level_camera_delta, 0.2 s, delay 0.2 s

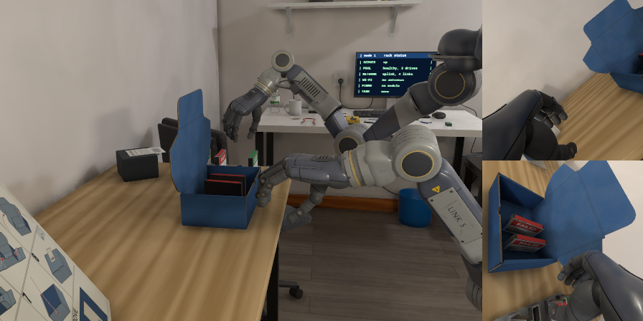R 0 287 1272, -17 97 18, -81 -3 -59, 38, tips 15 20 125, 21 73 126, 3 73 126, -13 74 122, -27 76 109. L 63 286 719, -50 85 18, 79 53 -29, 38, tips 15 -20 125, 21 -73 125, 4 -73 125, -12 -74 122, -27 -76 109. Base. Camera 1238, 0 27 96, 100 1 0

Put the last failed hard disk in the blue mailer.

R476506595502553499501t500500500i500501500r500500500l500500500 L500500500500500500501t500500500i500500500m500500500r500499500l500500500 B500500500
